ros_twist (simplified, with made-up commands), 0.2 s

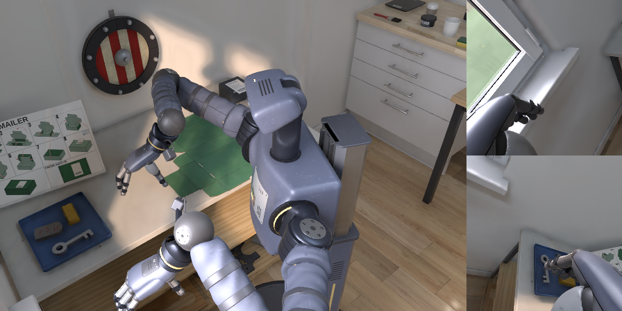R 428 -106 308, 0 0 -100, 100 0 0, 96, tips 15 -12 123, 21 106 124, 4 106 125, -13 107 122, -28 104 102. L 426 279 348, 0 0 -100, -100 0 0, 96, tips 15 12 123, 21 -106 124, 4 -106 125, -13 -107 122, -28 -104 102. Base. Camera 344 817 1143, -15 -76 -64, -98 21 -3

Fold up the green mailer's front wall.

right_twist: {linear: {x: 0.000, y: -0.003, z: 0.000}, angular: {x: 0.00, y: 0.00, z: 0.00}}
right_gripper: {position: 0.096}
right_thumb: {thumb_x: 0.000, thumb_y: 0.000, thumb_z: 0.000}
right_index: {index_x: 0.000, index_y: 0.000, index_z: 0.000}
right_middle: {middle_x: 0.000, middle_y: 0.000, middle_z: 0.000}
right_ring: {ring_x: 0.000, ring_y: 0.000, ring_z: 0.000}
right_little: {little_x: 0.000, little_y: 0.000, little_z: 0.000}
left_twist: {linear: {x: 0.000, y: -0.002, z: 0.000}, angular: {x: 0.00, y: 0.00, z: 0.00}}
left_gripper: {position: 0.096}
left_thumb: {thumb_x: 0.000, thumb_y: 0.000, thumb_z: 0.000}
left_index: {index_x: 0.000, index_y: 0.000, index_z: 0.000}
left_middle: {middle_x: 0.000, middle_y: 0.000, middle_z: 0.000}
left_ring: {ring_x: 0.000, ring_y: 0.000, ring_z: 0.000}
left_little: {little_x: 0.000, little_y: 0.000, little_z: 0.000}
cmd_vel: {linear: {x: 0.006, y: 0.000}, angular: {z: -0.51}}
